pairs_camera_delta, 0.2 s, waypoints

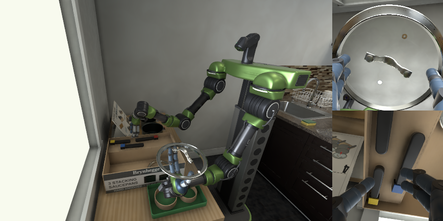R -231 161 1054, -23 90 36, 49 43 -76, 40, tips 0 -29 146, 12 28 147, -12 28 146. L 55 191 571, 3 -91 -41, 41 38 -83, 122, tips 0 72 147, 12 -67 149, -12 -68 149. Base. Camera 768, 3 -92 -40

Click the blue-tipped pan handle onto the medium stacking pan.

R: position x=-31 y=+20 z=-32 rotation rx=-3.7 ry=+7.6 rz=+2.2 grip=+1 thumb thumb_x=+0 thumb_y=+0 thumb_z=+0 index index_x=+0 index_y=+0 index_z=+0 middle middle_x=+0 middle_y=-1 middle_z=+0 | L: position x=+0 y=-1 z=-1 rotation rx=-0.1 ry=+0.0 rz=+0.0 grip=+4 thumb thumb_x=+0 thumb_y=+27 thumb_z=-16 index index_x=+0 index_y=-23 index_z=-11 middle middle_x=+0 middle_y=-23 middle_z=-11 | base forward=+0 left=+0 turn_left=+0.0
